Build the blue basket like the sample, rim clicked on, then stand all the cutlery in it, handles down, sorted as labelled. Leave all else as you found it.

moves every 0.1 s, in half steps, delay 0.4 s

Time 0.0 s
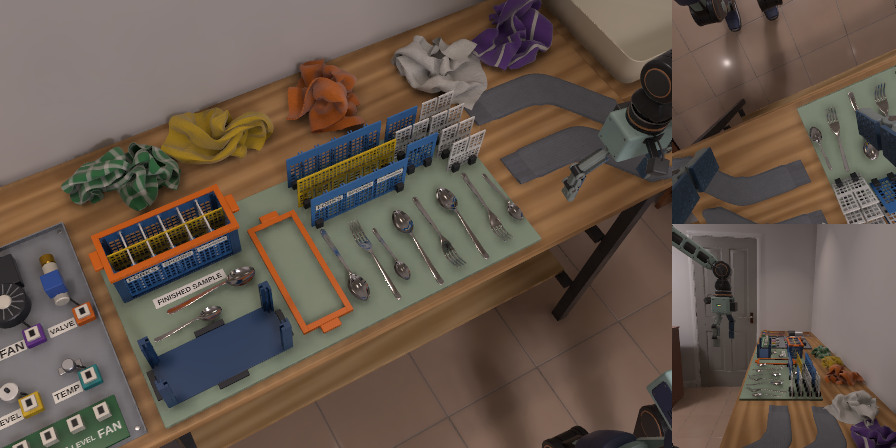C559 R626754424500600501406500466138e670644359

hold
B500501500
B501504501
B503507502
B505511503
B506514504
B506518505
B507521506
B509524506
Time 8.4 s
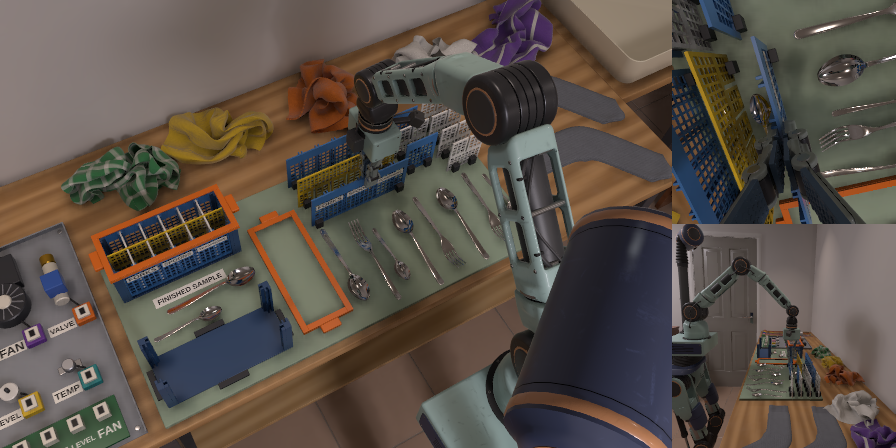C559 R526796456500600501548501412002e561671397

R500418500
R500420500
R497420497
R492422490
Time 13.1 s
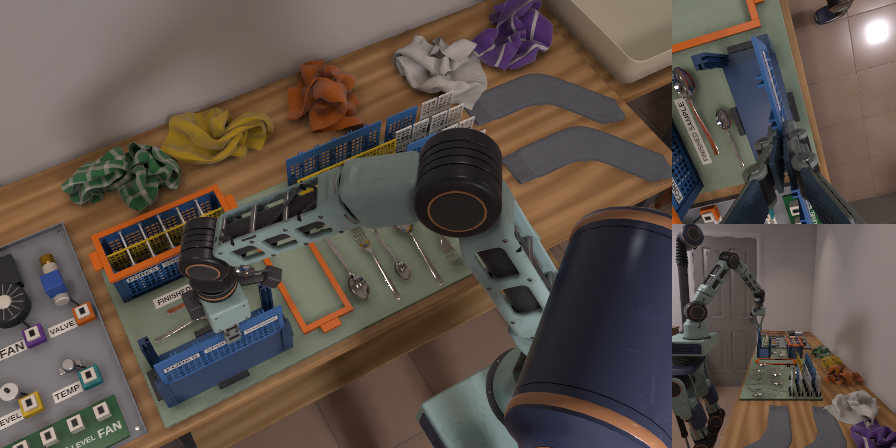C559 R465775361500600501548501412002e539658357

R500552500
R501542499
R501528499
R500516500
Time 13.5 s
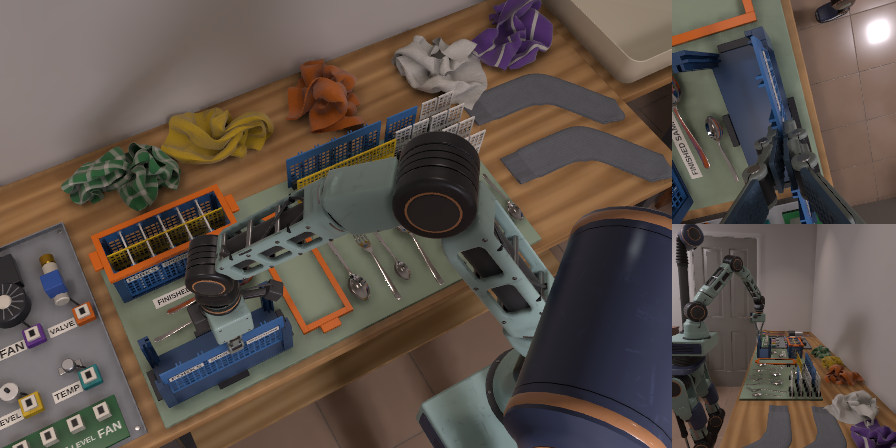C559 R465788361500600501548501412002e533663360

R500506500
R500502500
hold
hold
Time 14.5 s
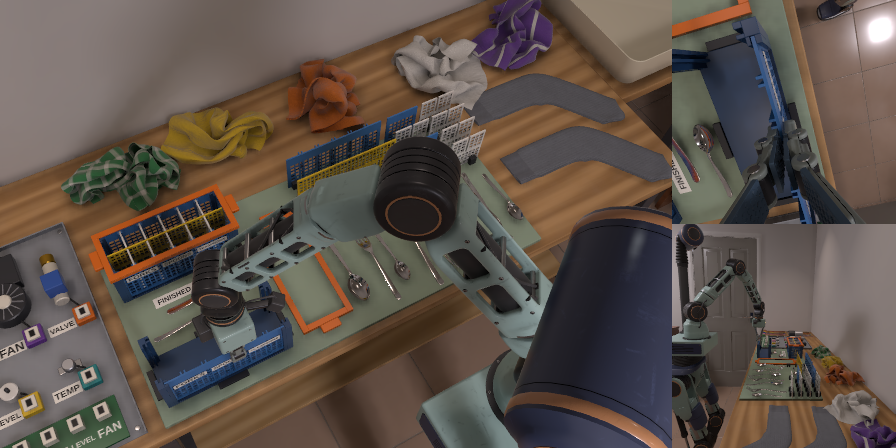C559 R465795361499600501549501413008e530666360

R500490500
R500476500
R500456503500504500500
R502436510500508500500
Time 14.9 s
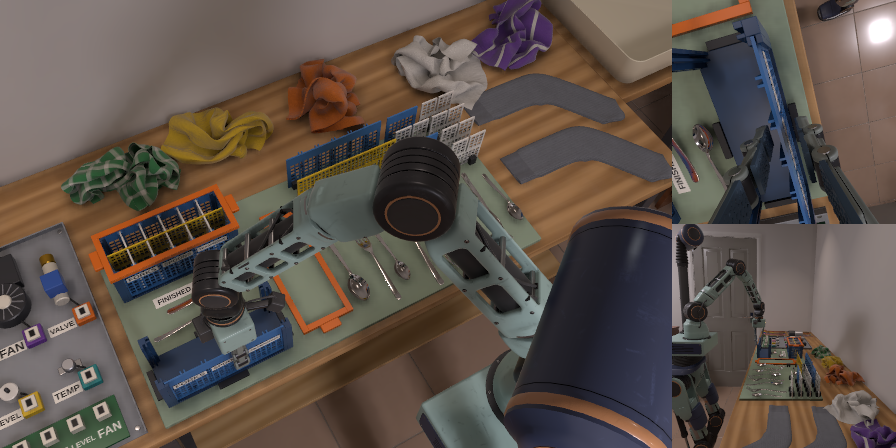C559 R465795361500600501549501413028e530666360

R510440531500524500500
R520466561500548500500
R529490585499566499500
R532500599499576499500
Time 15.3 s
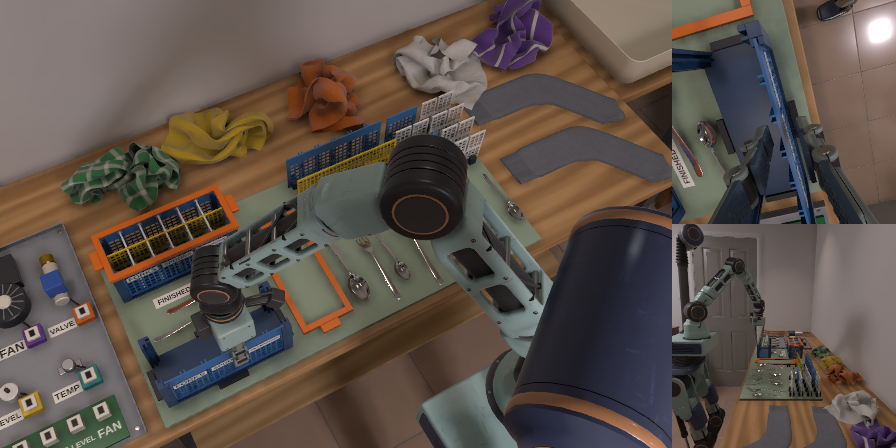C559 R465788361499600501547501412028e534662359

R534504600500578500500
R534504597500578500500
R534504597501578499500
R532504599501578499500
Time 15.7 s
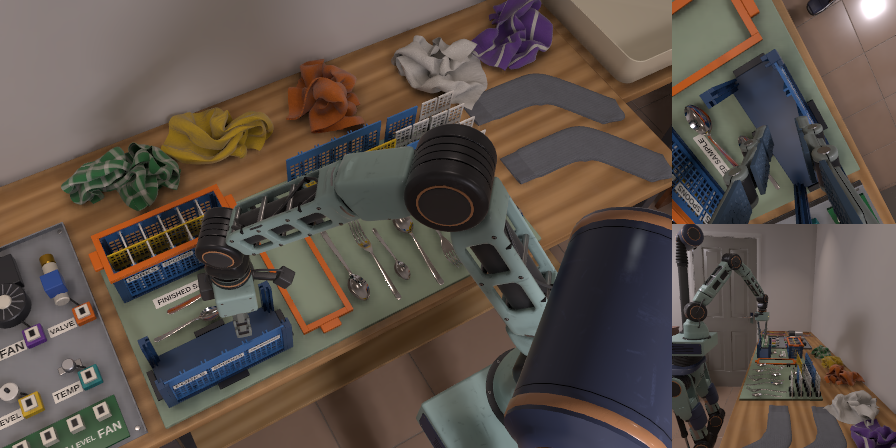C559 R470782376500600500510500401028e539659362

R532504602501580501500
R534504600501578501500
R535504599501578499500
R534504600501578499500
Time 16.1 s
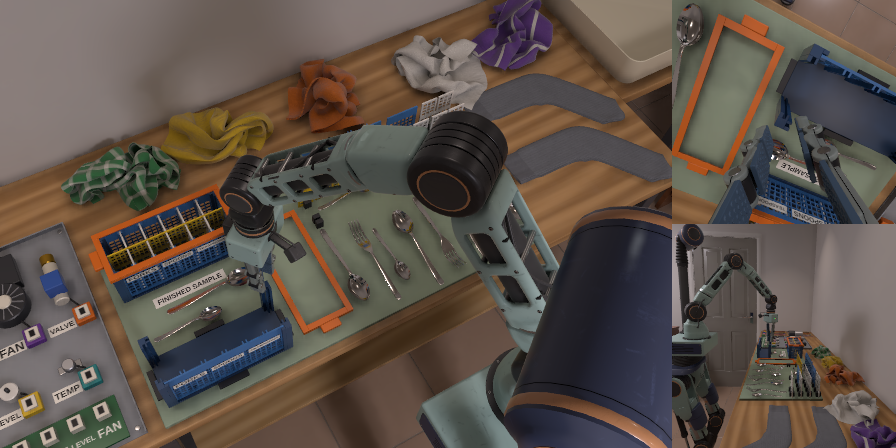C559 R477782397500600500452500412028e540661367

R532504599501578501500
R535504599501578501500
R532504596501576499500
R532504599501578499500
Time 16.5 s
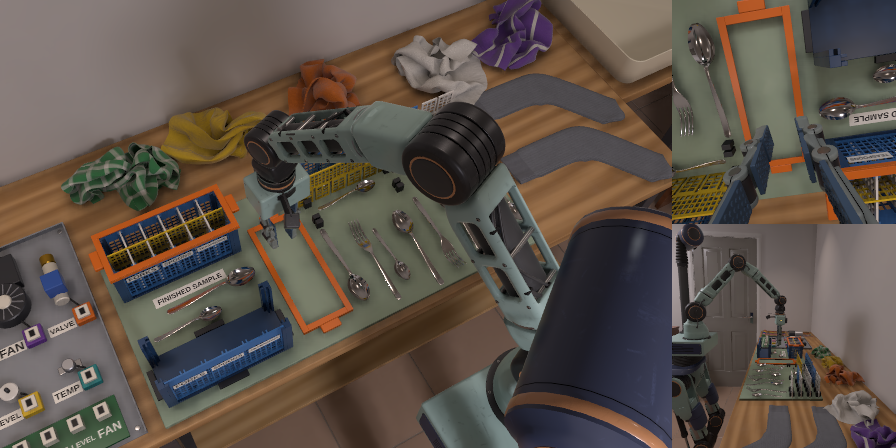C559 R485783419500600500411500455028e539664373

R531504597501578501500
R534504600501578501500
R532504593501574501500
R530504586503568500500
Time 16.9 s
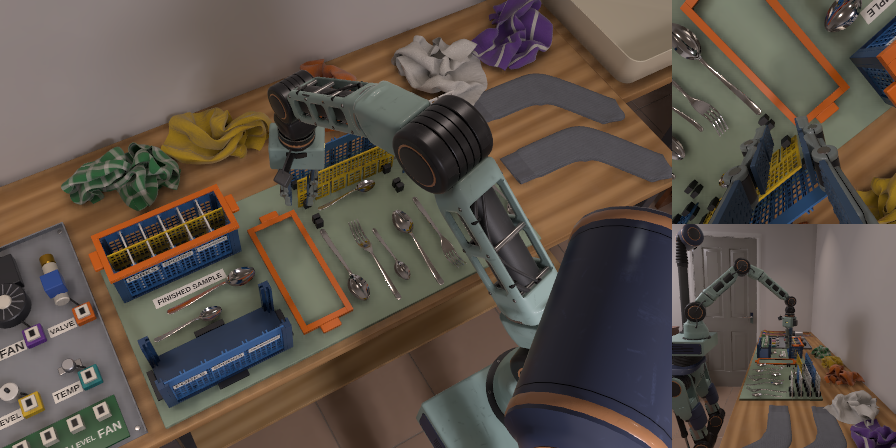C559 R492784441500600500401500513028e537672381

R524502572501558499500
R519502560500548500500
R514502542501532501500
R510502528503520500500
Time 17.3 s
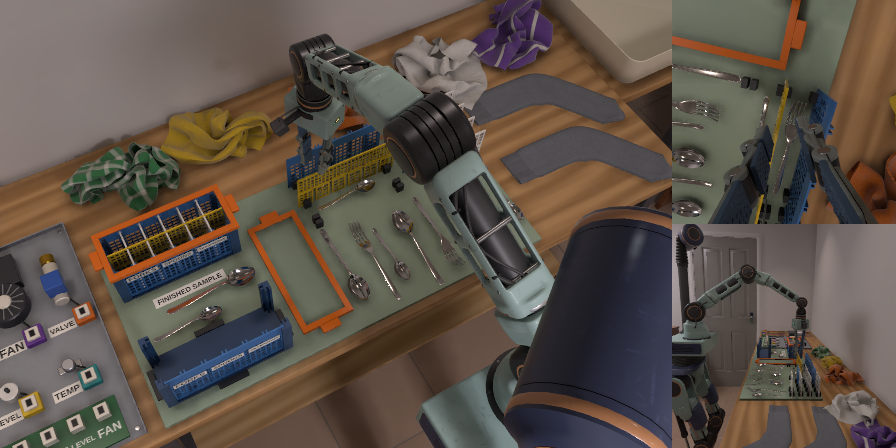C559 R500785462500600500424500565028e536682391

R504500514503512500500
hold
hold
hold
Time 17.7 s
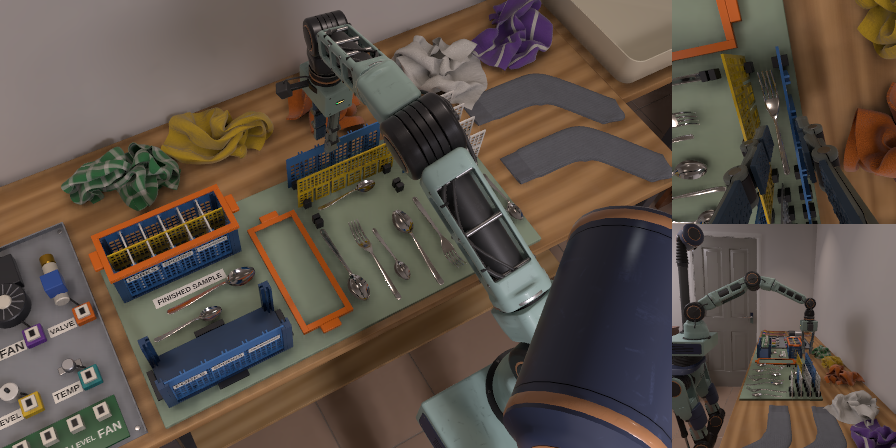C559 R504785474500600500449500586028e536689397

R500512500
R501524499
R501538499
R500544500
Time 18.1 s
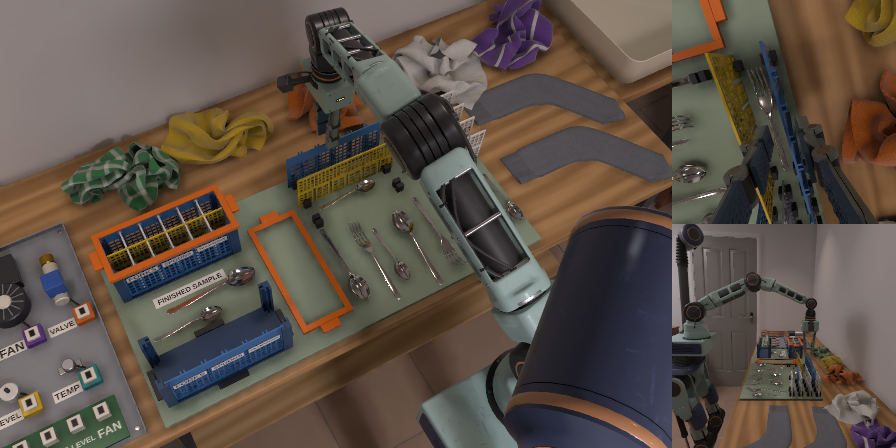C559 R504785475500600501452499588028e536689397

R500536500499500501500
R500524500
R500510500
hold
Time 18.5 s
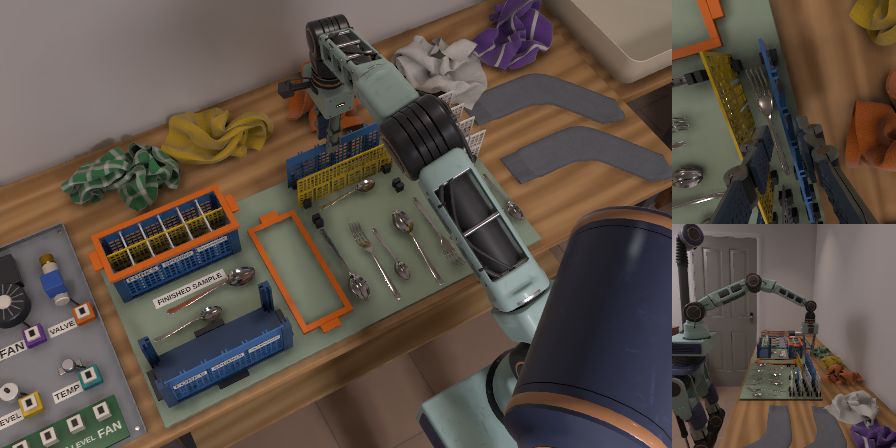C559 R504791475500600501452499587028e535692398

hold
hold
R500500500500500500472
hold
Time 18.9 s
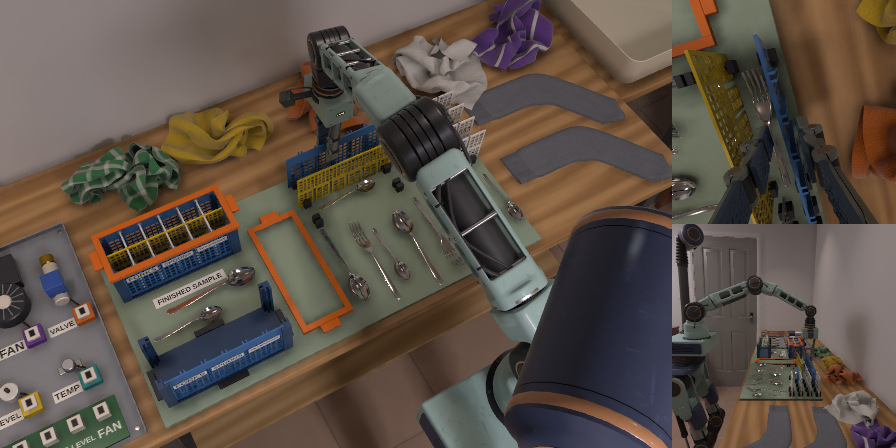C559 R504796475499600500452500587028e535693399

hold
hold
hold
hold
hold
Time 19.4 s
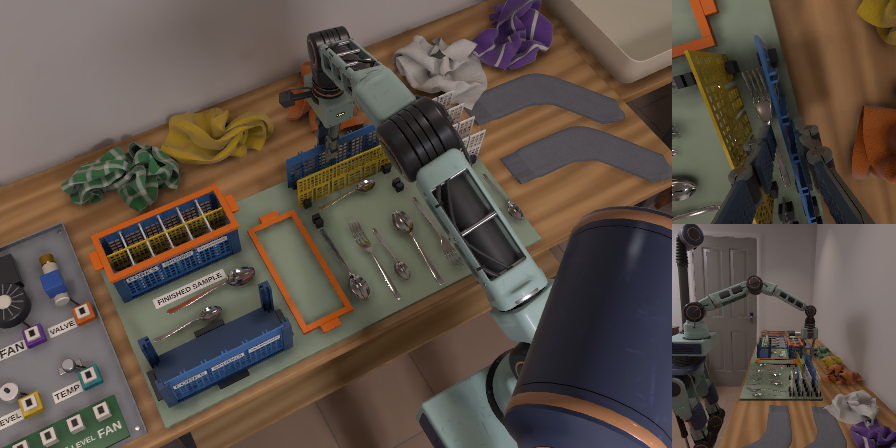C559 R504796475499600500452500587010e535693399

hold
R500484500
R500464500
R500440500
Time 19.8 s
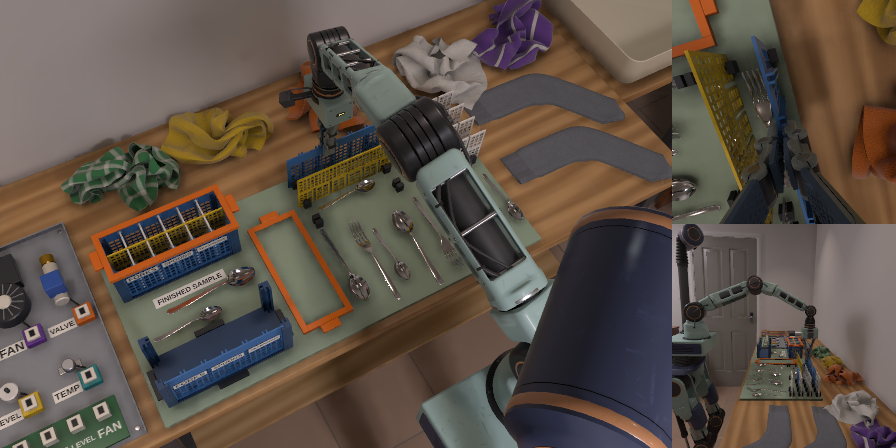C559 R504796475499600500452500587002e535693399

R500426500
R499418501
R499418499
R498418496500496500500
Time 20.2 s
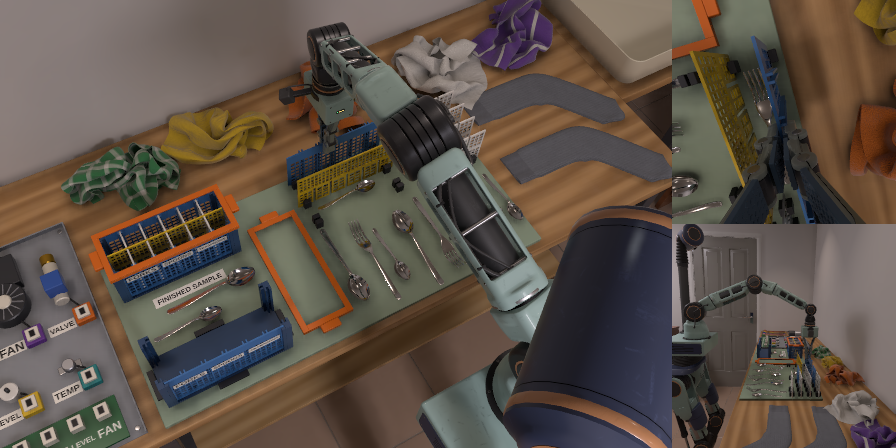C559 R504791475499600500452499587002e536690398

R494420489500490500500
R483432466499468499500e498468469
R467442441499444499500
R459450423500430500500
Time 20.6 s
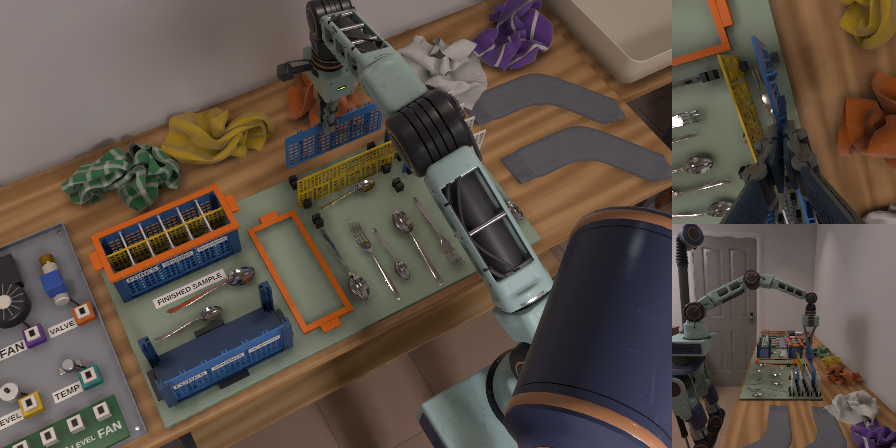C559 R504773474499600500451499587002e539683395

R459456417500426500500
R457460416497422500500
R454464416497420500500
R456470417497422500500
